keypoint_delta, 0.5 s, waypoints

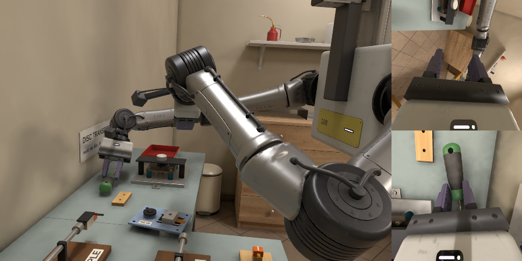R -236 317 832, -6 81 -58, -98 -15 -12, 25. L -20 100 686, -6 57 82, -5 -82 57, 55. Base. Camera 350, 1 20 98, 100 -5 0

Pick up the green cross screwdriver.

R543420511475467461525474468 L500500500
